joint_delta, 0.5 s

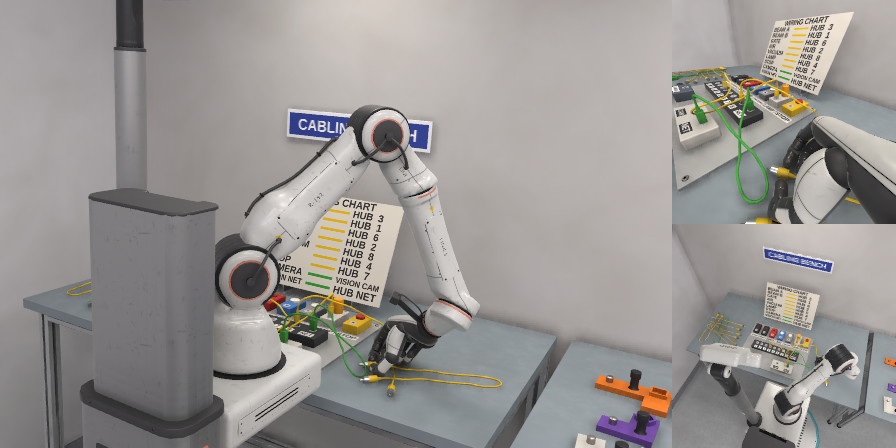R joints 41 37 119 -105 -68 91, 432 -95 -2, -27 45 -85, 85 52 1, 11, tips 25 43 154, 25 90 156, 9 61 105, -14 57 94, -30 56 85. Torso joints 573. Base. Camera -860 -716 671, 85 48 -22, 51 -86 6

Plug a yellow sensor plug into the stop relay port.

R500502500502500497491t499505501i500493501m500500500r500500500l500500500 B500500500
